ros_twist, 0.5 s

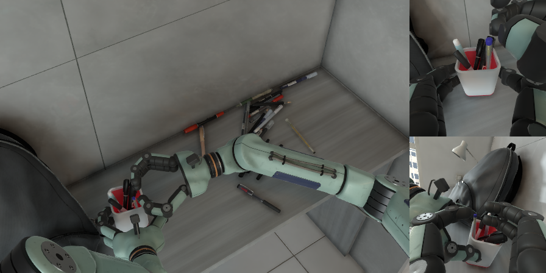R 674 101 166, 19 98 -6, 97 -18 17, 22, tips 0 -23 158, 15 21 160, -15 22 160. L 692 121 72, 89 -22 -41, -24 -97 0, 77, tips 0 51 177, 15 -48 178, -15 -48 178. Camera 61 307 1105, 54 -35 -76, -54 -84 0

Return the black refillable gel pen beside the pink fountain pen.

right_twist: {linear: {x: 0.002, y: -0.115, z: 0.019}, angular: {x: -0.31, y: 0.31, z: -0.24}}
right_gripper: {position: 0.017}
right_thumb: {thumb_x: 0.000, thumb_y: 0.001, thumb_z: 0.001}
right_index: {index_x: 0.000, index_y: 0.000, index_z: 0.002}
right_middle: {middle_x: 0.000, middle_y: 0.000, middle_z: 0.001}
left_twist: {linear: {x: 0.000, y: 0.000, z: 0.000}, angular: {x: 0.00, y: 0.00, z: 0.00}}
left_gripper: {position: 0.062}
left_thumb: {thumb_x: 0.000, thumb_y: 0.000, thumb_z: 0.000}
left_index: {index_x: 0.000, index_y: 0.000, index_z: 0.000}
left_middle: {middle_x: 0.000, middle_y: 0.000, middle_z: 0.000}
